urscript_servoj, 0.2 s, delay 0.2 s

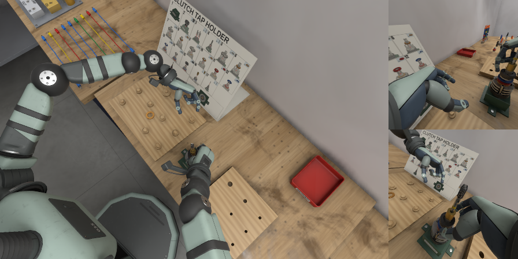R joints 146 44 42 130 32 10 2, 469 -110 138, 2 47 -88, 100 -3 1, 26, tips 12 13 105, 13 66 106, 6 37 54, -8 36 48. L joints 110 21 50 64 -3 -51 -24, 583 8 137, -48 -51 -71, -73 68 0, 32, tips 13 -9 105, 13 -70 105, 5 -37 62, -9 -34 56. Torso joints 639. Base. Camera 325 -253 847, 28 26 -93, 63 -77 -3
servoj([2.5402, 0.7614, 0.7263, 2.2748, 0.5609, 0.1705, 0.0264]) # right
rq_move(172) # right
set_thumb([0.012, 0.013, 0.105]) # right
set_index([0.013, 0.066, 0.106]) # right
set_middle([0.006, 0.037, 0.054]) # right
set_ring([-0.008, 0.036, 0.048]) # right
servoj([1.9151, 0.3651, 0.8770, 1.1091, -0.0551, -0.8966, -0.4172]) # left
rq_move(154) # left
set_thumb([0.013, -0.009, 0.105]) # left
set_index([0.013, -0.070, 0.105]) # left
set_middle([0.005, -0.037, 0.062]) # left
set_ring([-0.009, -0.034, 0.056]) # left
set_torso([0.639])
set_base([0.000, 0.000, 0.0000])

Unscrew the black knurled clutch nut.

servoj([2.6009, 0.2696, 0.8289, 2.3421, 0.9856, 0.2441, 1.1443]) # right
rq_move(178) # right
set_thumb([0.013, 0.013, 0.105]) # right
set_index([0.013, 0.065, 0.105]) # right
set_middle([0.006, 0.037, 0.061]) # right
set_ring([-0.008, 0.034, 0.054]) # right
servoj([1.9162, 0.3655, 0.8768, 1.1105, -0.0547, -0.8957, -0.4170]) # left
rq_move(152) # left
set_index([0.012, -0.070, 0.106]) # left
set_base([0.000, 0.000, -0.0001])
